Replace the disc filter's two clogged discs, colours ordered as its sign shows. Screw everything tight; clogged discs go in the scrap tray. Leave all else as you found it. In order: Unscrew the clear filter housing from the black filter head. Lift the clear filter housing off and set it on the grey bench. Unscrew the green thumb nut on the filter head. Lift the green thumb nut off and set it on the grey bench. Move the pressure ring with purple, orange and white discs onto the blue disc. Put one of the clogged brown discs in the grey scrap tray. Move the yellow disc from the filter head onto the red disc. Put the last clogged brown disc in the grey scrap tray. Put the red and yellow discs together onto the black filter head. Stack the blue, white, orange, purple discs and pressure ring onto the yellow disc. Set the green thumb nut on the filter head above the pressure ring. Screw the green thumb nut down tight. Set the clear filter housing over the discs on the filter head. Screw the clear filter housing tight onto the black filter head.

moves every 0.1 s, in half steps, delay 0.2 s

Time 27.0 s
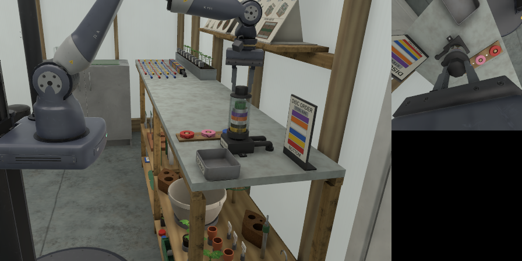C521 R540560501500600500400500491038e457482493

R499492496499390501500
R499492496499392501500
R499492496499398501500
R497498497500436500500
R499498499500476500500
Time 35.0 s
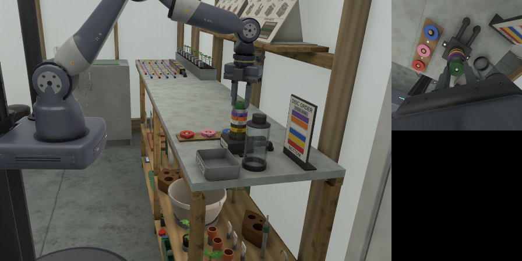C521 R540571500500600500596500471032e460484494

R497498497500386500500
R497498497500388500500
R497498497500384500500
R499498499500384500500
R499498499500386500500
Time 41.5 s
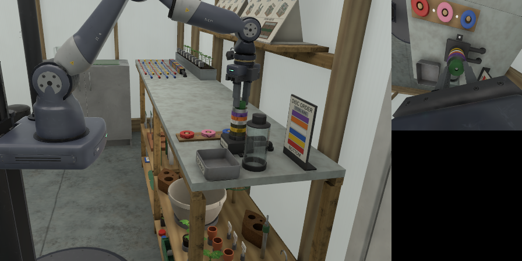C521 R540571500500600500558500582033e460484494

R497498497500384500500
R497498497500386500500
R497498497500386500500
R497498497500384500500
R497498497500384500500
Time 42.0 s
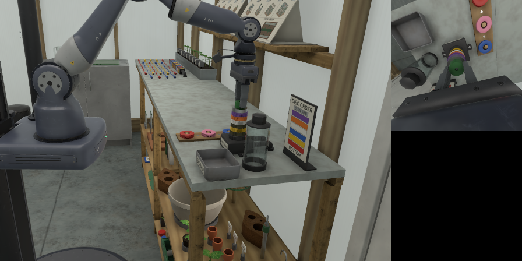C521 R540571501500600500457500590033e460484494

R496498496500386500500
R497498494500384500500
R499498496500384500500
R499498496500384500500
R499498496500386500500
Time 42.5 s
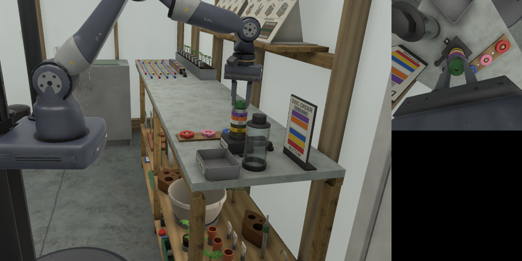C521 R540571501500600500400500505033e460484494

R499498496500384500500
R499498496500386500500
R500498494500386500500
R500498494500392500500
R502498496500434500500
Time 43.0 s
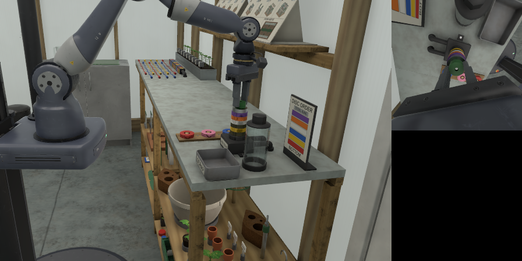C521 R540571501500600500448500415033e460484494

R500500497500476500500
hold
hold
R500500497500500500510
hold
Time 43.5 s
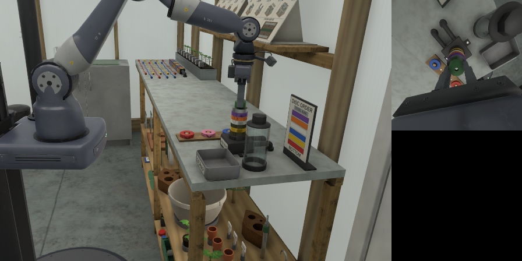C521 R540571500500600500487500401033e460484493

hold
R499498499
R499498499500510500516
R499498499500548500500
R497498500500590500500
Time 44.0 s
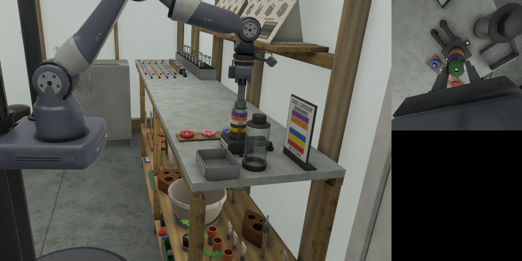C521 R540571500500600500486500401047e460484493

R497498500500610500500
R499498499500614500500
R499498499500614500500
R497498497500616500500
R496498498500616500500
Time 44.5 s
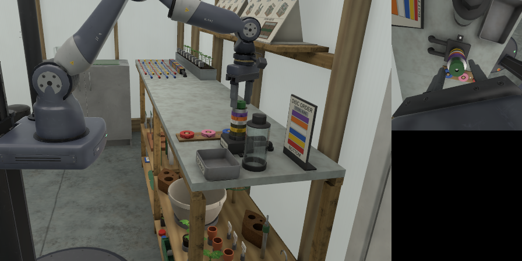C521 R540571500500600500415500447059e460484493

R497498500500616500500
R497498500500616500500
R499498499500616500500
R499498499500616500500
R499500499500614500500
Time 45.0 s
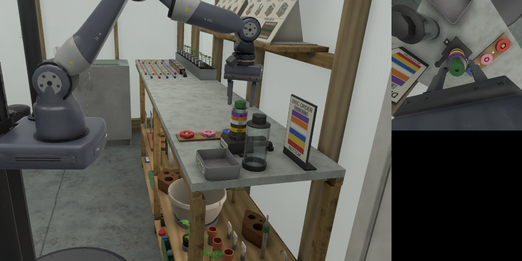C521 R540571500500600500413500550059e460484493

R499500499500614500500
R497498500501616499500
R497498500501616499500
R497498497500614500500
R499498499500616500500
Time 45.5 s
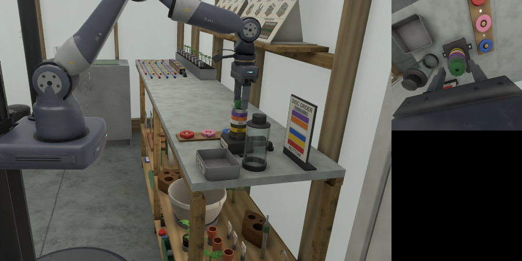C521 R540571500501600500501500600059e460484493

R499498499500616500500
R497498500500614500500
R497498500500616500500
R497498500501616499500
R499498499501608499460
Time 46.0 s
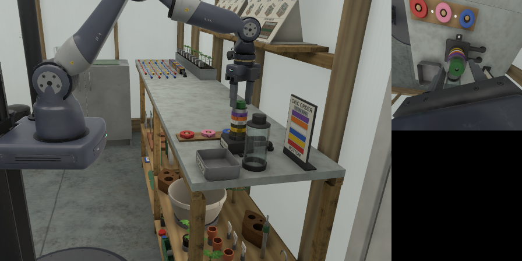C521 R540571500500600500588500547059e460484494

R497498497500566500460
R499500499500524500460
R499500499500504500460
R497498500500500500464
R499498499
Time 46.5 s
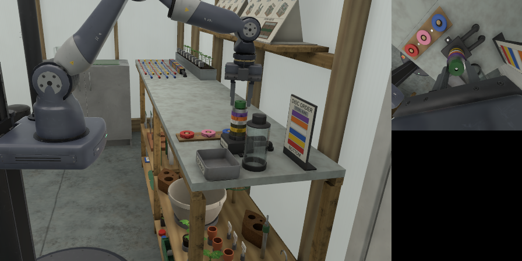C521 R540571500500600500599500486033e460484494

R499498499500492500500
R499498499500452500500
R499498499500408500500
R499498499500388500500
R499498499500388500500
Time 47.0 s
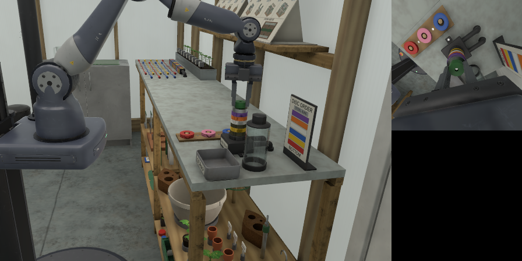C521 R540571500500600500599500511033e460484494

R499498499500384500500
R499498499500384500500
R497498497500384500500
R497498497500386500500
R497498497500384500500
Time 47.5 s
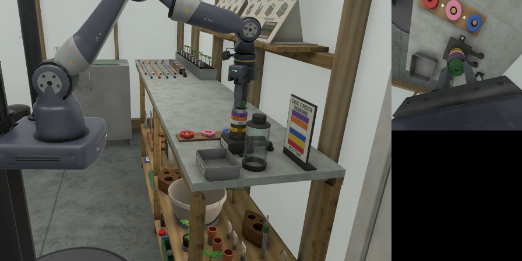C521 R540571500500600500539500592033e460484494

R497498497500384500500
R497498497500384500500
R497498497500386500500
R497498497500384500500
R497498497500386500500
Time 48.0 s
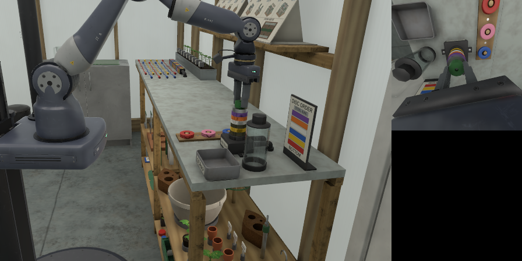C521 R540571501500600500438500578033e460484494

R499498496500386500500
R499498496500386500500
R499498496500384500500
R499498496500386500500
R499498496500384500500
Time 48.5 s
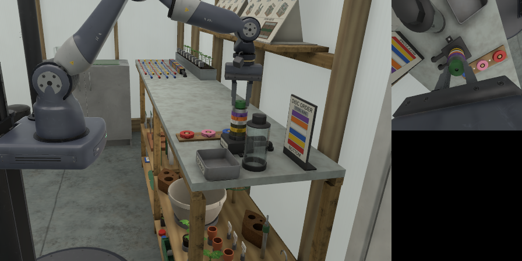C521 R540571501500600500401500484033e460484494

R499498496500384500500
R499498496500386500500
R500498497500392500500
R500498497500432500500
hold
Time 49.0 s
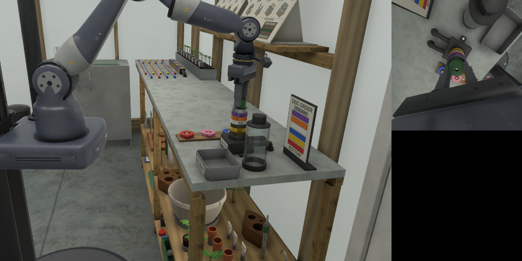C521 R540571501500600500467500406033e460484494

R500498497500496500500
hold
hold
R500498497500502500510
hold
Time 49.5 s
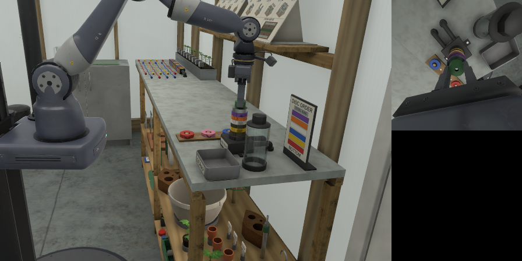C521 R540571500500600500487500401033e460484494

hold
hold
R499498499500508500516
R499498499500548500500
R497498500500590500500
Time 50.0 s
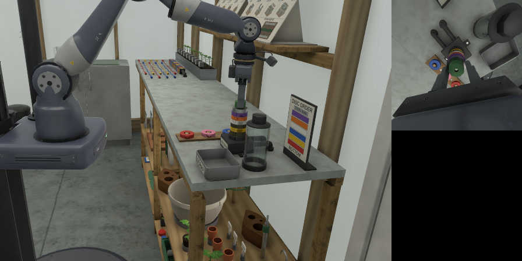C521 R540571500500600500486500401047e460484493

R497498500500610500500
R497498500499614499500
R499498499499616499500
R499498499501614499500
R497498497501616499500
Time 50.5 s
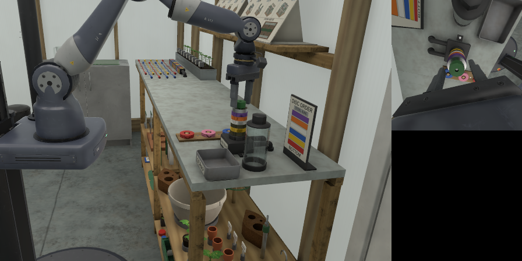C521 R540571500500600499415500447059e460484494

R496498498500614500500
R497500500500616500500
R499500499500616500500
R499498499501616501500
R499498499501614499500
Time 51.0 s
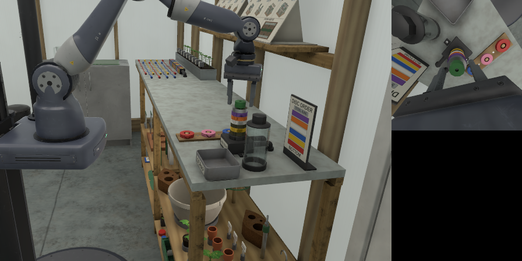C521 R540571500501600500413501549059e460484494

R499498499501614499500
R497498500500616500500
R497498500500616500500
R497498500500614500500
R497498497501616499500
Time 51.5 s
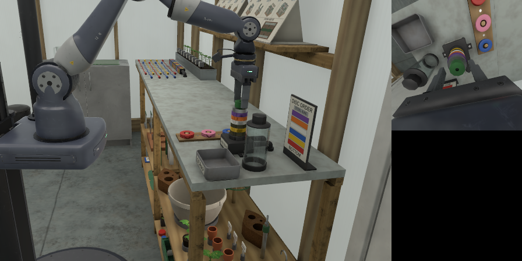C521 R540571500500600500501500600059e460484494

R499500499501616499500
R499498499500616500500
R497498500500614500500
R497498500501614499500
R499498499501608499460
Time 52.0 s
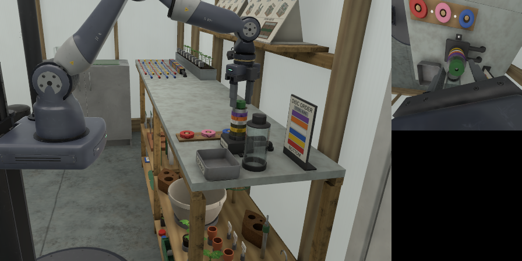C521 R540571500500600500588500547059e460484494

R497498497500570500460
R499500499500524500460
R497498500500504500460
R497498500500500500464
hold
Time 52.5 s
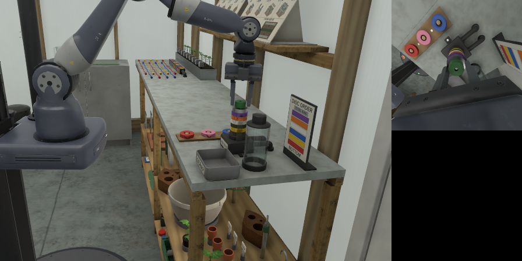C521 R540571500500600500599500486033e460484494

R499498499500490500500
R499498499500452500500
R499498499500410500500
R499498499500390500500
R499498499500384500500
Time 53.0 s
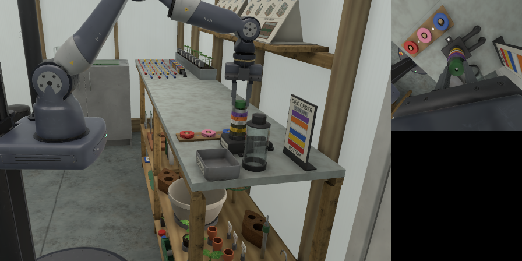C521 R540571500500600500600500509033e460484494

R499498499500386500500
R499498499500386500500
R497498497500386500500
R497496497500384500500
R497496497500384500500
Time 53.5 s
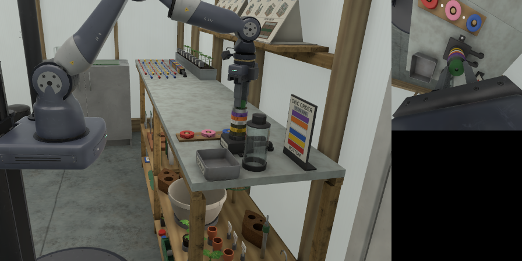C521 R540571500500600500541500591033e460484494

R497496497500384500500
R497494497500386500500
R497494497500386500500
R497494497499386499500
R497494497499384499500
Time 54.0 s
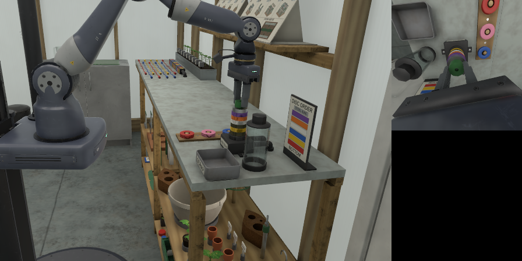C521 R540571501500600500439500579033e460484494

R499492496500386500500
R499492496500386500500
R499492496499384499500
R499490496499386499500
R499490496499384499500
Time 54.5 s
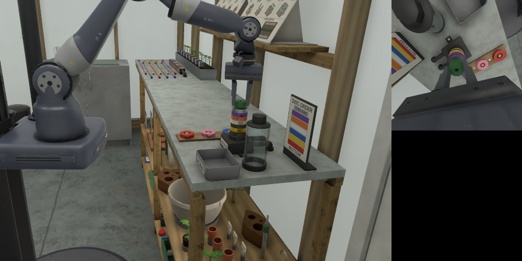C521 R540571501500600500401500485033e460484494

R499490496499386499500
R499490496499384499500
R500494497500394500500
R500500497500434500500
R500500497500474500500
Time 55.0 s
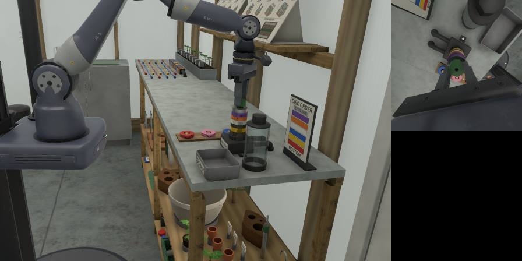C521 R540569500501600500465500406033e460484494

hold
hold
R497484497500504497500
R494472497500510497500
R485470495500532500500
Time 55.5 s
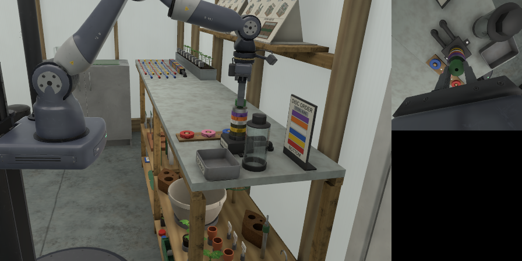C521 R540569500500600500485500401033e459483493

R470482495500558500500
R447498492500578500500
R427514489500586500500
R425530487500588500500
R431546488501590501500
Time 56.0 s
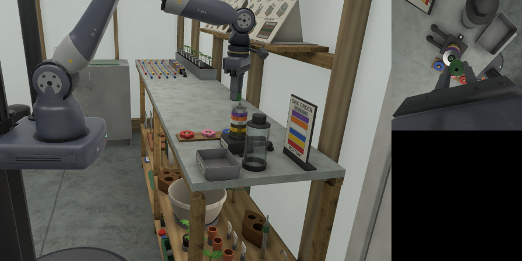C521 R532566499501600500442500419033e450476492

R442570491501590501500
R452590493500590500500
R468600495500588500500
R477604496500590500500
R486600497500592500500
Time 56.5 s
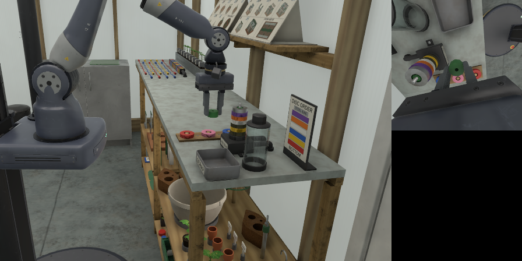C521 R516584497501600500401501488033e449475492

R493582498500586500500
R496560498500574500500
R497540500501558499500
R499520499501534499500
R499508499500512500516
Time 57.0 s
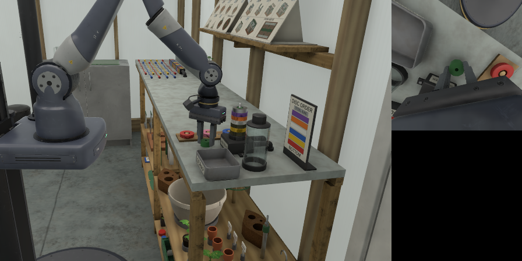C521 R514606496500600500420500560033e459483493

hold
hold
hold
hold
hold
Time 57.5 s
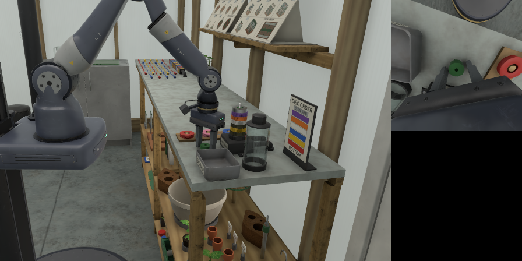C521 R514608496500600500427500568049e460484493

R499480499
R499460499500504500514
R506436500500524500500
R514418503500548500500
R525404504500574500500
R539396504500594500500
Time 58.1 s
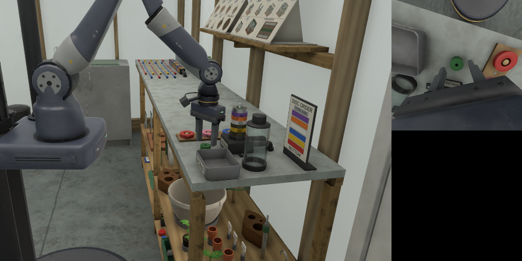C521 R515598497500600500435500576062e454479492

R549398506500600500500
R555400509501602499500
R556410508501602499500
R556420508500604500500
R551442508501602501500
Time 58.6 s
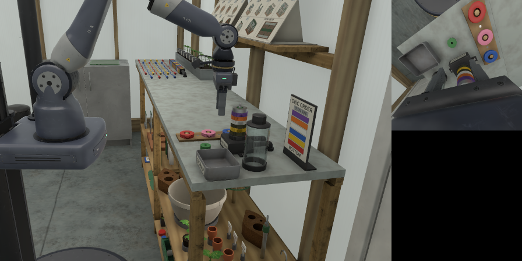C521 R527571498501600500517500599063e451477492

R541468506500600500500
R530498502500600500500
R521524502501594499500
R511552500501564499500
R504574499500532500500
